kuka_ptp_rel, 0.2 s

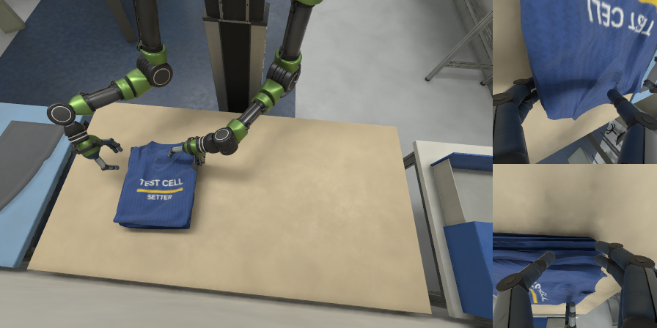R joints 42 7 94 43 -90 133, 452 -420 101, -7 31 -95, -96 -27 -2, 60, tips 0 -39 145, 12 38 147, -12 38 147. L joints -32 -2 92 68 -55 103, 413 -150 87, 5 -53 -85, 8 -84 53, 99, tips 0 59 145, 12 -57 147, -12 -58 147. Torso joints 708. Base. Camera 771 141 942, -39 -4 -92, -12 99 1

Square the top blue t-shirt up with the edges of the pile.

R: PTP_REL {A1 -0.06, A2 0.11, A3 -0.13, A4 -0.01, A5 0.05, A6 0.03}
R: GRIP(60.1)
L: PTP_REL {A1 0.13, A2 -0.02, A3 0.06, A4 0.02, A5 -0.13, A6 -0.03}
L: GRIP(98.6)
L: SET_index({index_x 0.0, index_y -1.1, index_z -0.7})
